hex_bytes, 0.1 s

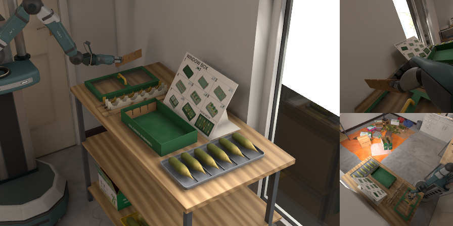R -284 1166 2394, 60 37 70, 79 -13 -60, 0, tips 16 40 124, 21 54 124, 6 52 124. Base. Camera 2199, 0 54 84, 100 0 0

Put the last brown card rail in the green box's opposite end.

800800800800800800FFF80080080080080080080080080094C7FE7D6
